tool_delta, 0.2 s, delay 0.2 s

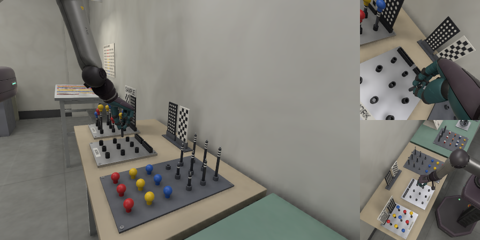R -230 255 735, 0 100 0, 61 0 79, 2, tips 15 38 125, 24 54 126, 6 56 125, -10 41 63, -21 40 57. Base. Camera 1208, 2 27 96, 100 -8 0

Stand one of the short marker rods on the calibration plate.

R602479503500500500498t500502499i500499500m500498499r500500500l500500500 B500500500
